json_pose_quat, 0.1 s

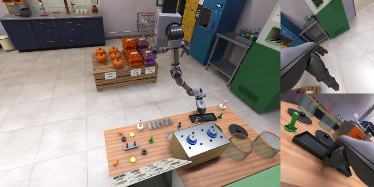R 396 -394 24, 4 -27 -96, 14 -95 27, 0, tips 14 41 123, 21 52 126, 5 52 124, -11 40 60, -27 38 55. L 340 340 292, 0 0 -100, -87 -50 0, 96, tips 15 12 123, 26 -105 124, 5 -106 125, -16 -106 122, -40 -102 103. Base. Camera -224 -1327 1038, 1 77 -64, 100 1 3
{"right": {"position": [0.396, -0.394, 0.024], "rotation": [0.136, 0.988, 0.072, 0.010], "gripper": 0.000, "thumb": [0.014, 0.041, 0.123], "index": [0.021, 0.052, 0.126], "middle": [0.005, 0.052, 0.124], "ring": [-0.011, 0.040, 0.060], "little": [-0.027, 0.038, 0.055]}, "left": {"position": [0.340, 0.340, 0.292], "rotation": [0.001, -0.866, 0.501, -0.001], "gripper": 0.096, "thumb": [0.015, 0.012, 0.123], "index": [0.026, -0.105, 0.124], "middle": [0.005, -0.106, 0.125], "ring": [-0.016, -0.106, 0.122], "little": [-0.040, -0.102, 0.103]}, "base": [0.000, 0.000, 0.000]}

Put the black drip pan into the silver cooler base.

{"right": {"position": [0.381, -0.402, 0.051], "rotation": [0.139, 0.987, 0.081, 0.008], "thumb": [0.021, 0.078, 0.101], "index": [0.019, 0.028, 0.114], "middle": [0.005, 0.035, 0.113], "ring": [-0.011, 0.041, 0.057], "little": [-0.027, 0.039, 0.053]}}
